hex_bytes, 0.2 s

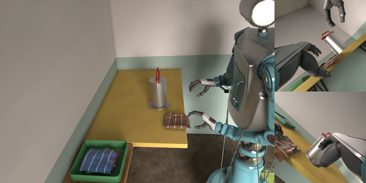R 314 746 1278, -67 74 2, -74 -67 2, 49, tips 15 15 124, 21 79 125, 4 79 125. L 274 849 1116, -75 47 46, 40 88 -25, 74, tips 15 -2 124, 21 -92 125, 4 -91 125. Base. Camera 865, -4 48 87, 100 8 0

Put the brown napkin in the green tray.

8008008008008008007C78008008008008008008008008008008498F28AE7BB7DB30C800800800800800800800800800800800800
